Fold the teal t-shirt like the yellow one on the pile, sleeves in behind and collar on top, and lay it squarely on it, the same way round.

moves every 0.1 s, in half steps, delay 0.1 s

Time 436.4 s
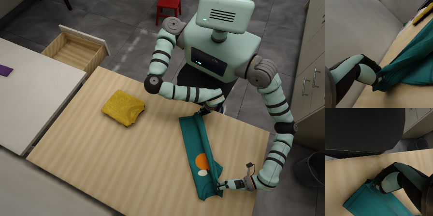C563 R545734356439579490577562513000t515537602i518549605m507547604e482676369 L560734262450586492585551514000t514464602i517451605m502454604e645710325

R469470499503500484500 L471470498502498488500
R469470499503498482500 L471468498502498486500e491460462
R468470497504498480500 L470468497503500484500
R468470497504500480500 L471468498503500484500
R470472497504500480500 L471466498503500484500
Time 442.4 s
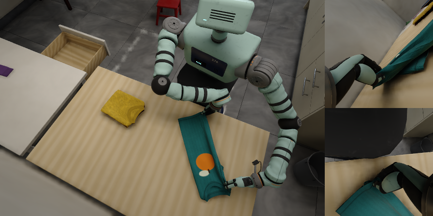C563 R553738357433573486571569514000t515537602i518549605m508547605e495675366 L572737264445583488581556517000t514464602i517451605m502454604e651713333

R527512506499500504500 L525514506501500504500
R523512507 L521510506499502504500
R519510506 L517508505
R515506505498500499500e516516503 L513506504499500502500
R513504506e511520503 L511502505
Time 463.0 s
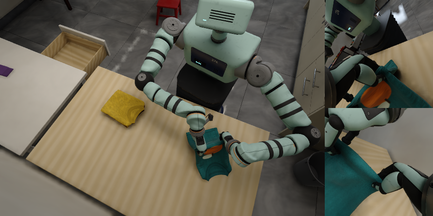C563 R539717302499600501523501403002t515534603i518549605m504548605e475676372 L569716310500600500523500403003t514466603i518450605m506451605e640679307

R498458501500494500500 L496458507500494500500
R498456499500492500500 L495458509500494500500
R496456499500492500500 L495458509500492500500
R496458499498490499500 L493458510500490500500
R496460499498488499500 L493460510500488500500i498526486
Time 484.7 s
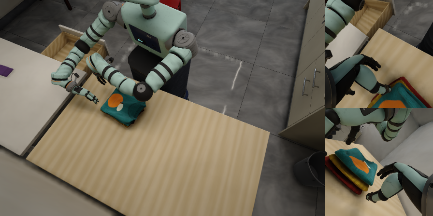C563 R398723374538590478578456455057t513505605i518574605m503574605e371708462 L414723403536591479579459454056t513495604i518426605m503426605e476678358

R495468496508500515500t500496500i500503500m500503500 L503468509510500516500t500504500i500496500m500496500
R497466495508498515500t500496500i500503500m500503500 L504468507511500514500
R497464495507500512500t500496500i500504500m500504500 L506466508508500515500t500504500i500496500m500496500
R498462493507500512500t500496500i500504500m500504500 L507464511506500514500i500498500m500498500
R496462493507500512500t500497500i500503500m500503500 L507462511507500512500t500504500i500496500m500496500
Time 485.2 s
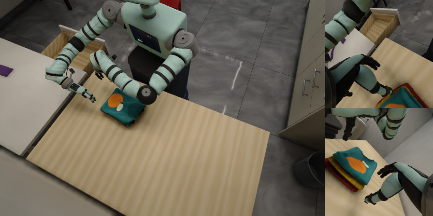C563 R395715372526595485583470452068t513499605i518580605m503580605e367699457 L415714406522597487584474452067t512500604i518421605m503421605e480678354

R495460490507500511500t500496500i500504500m500504500 L507462512509500513500
R495458490507500511500 L509460513509500513500t500504500i500496500m500496500
R495456488507500512500t500496500i500503500m500504500 L511458512507500511500
R495454488507500512500i500502500 L511454514507500511500t500504500i500497500m500496500
R497458489505500510500 L509460511507500511500
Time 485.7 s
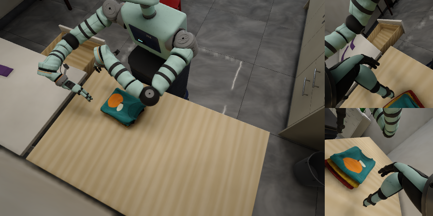C563 R393704369515598492585483451079t513493604i518585605m503585606e365687451 L416704409511599494586487450078t512506604i518416605m503416605e483676352

R502476494502500507500 L507476506e505506497
hold
R501496502
hold
hold
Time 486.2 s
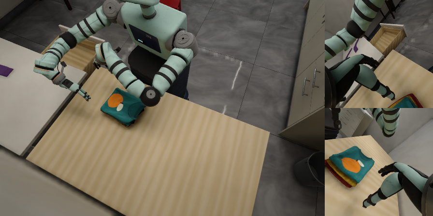C563 R392701369512599493586486451080t513493604i518585605m503585606e364684450 L416701410509600496586490450081t512507604i518415605m503414605e483676352

hold
hold
hold
hold
hold
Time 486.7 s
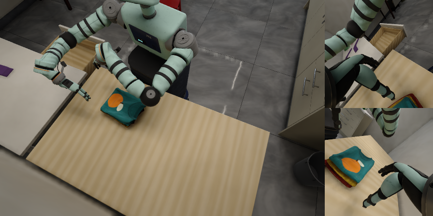C563 R392701369512599493586486451080t513493604i518585605m503585606e364685450 L416701410509600496586490450081t512507604i518415605m503414605e483676352

hold
hold
hold
hold
hold
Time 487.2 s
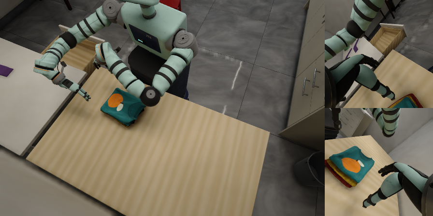C563 R392701369512599493586486451080t513493604i518585605m503585606e364685450 L416701410509600496586490450081t512507604i518415605m503414605e483676352

done
